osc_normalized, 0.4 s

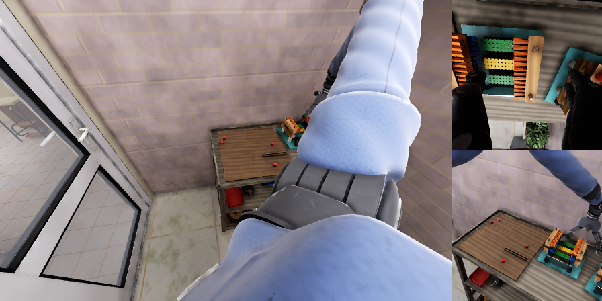R 293 -1151 155, 0 0 -100, -59 -81 0, 152, tips 0 -92 177, 15 90 178, -15 90 178. Base. Head -46 44. Camera 110 -70 735, 49 -51 -71, -72 -69 0

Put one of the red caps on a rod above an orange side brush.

[0.010, 0.277, 0.102, -0.006, -0.007, -0.197, -0.67, 0.000, 0.094, 0.004, 0.000, -0.103, 0.003, 0.000, -0.104, 0.003, 0.000, 0.000, 0.000, 0.000, 0.000]
